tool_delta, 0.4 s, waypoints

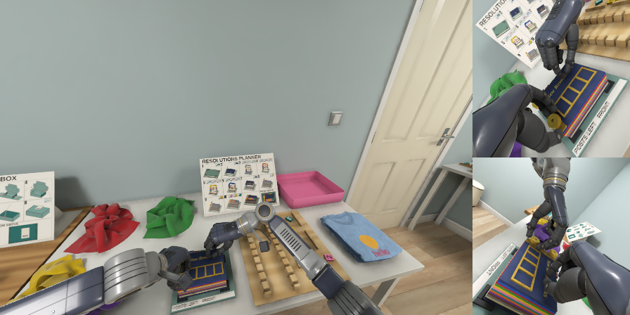R -83 532 363, -43 90 -8, -88 -44 -18, 0, tips 16 40 123, 16 59 125, 6 44 74, -10 40 66, -22 39 59. L -169 529 290, 1 100 0, -20 0 -98, 29, tips 15 -25 124, 23 -69 126, 6 -69 125, -10 -41 64, -22 -40 57. Base. Head -12 24. Camera 615, 0 41 91, 100 0 0

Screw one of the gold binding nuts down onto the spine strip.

R501495514501501500523t499474505i500500500m500499500r500500500l500500500 L499498500501499421491t500496500i501506499m500504500r500500501l500500501 B500500500 E500500
